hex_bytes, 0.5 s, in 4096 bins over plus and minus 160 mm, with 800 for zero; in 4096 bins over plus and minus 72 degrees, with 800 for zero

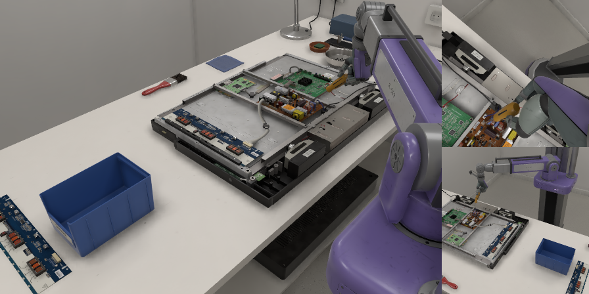R 385 593 1153, -47 74 48, 53 67 -53, 3, tips 14 29 121, 16 61 122, 7 33 70, -8 29 64, -18 31 57. Camera 1596, -1 59 80, 100 2 0

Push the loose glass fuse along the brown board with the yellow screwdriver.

800800800800800800FFF8187FF801800800800800800800800800800800800800
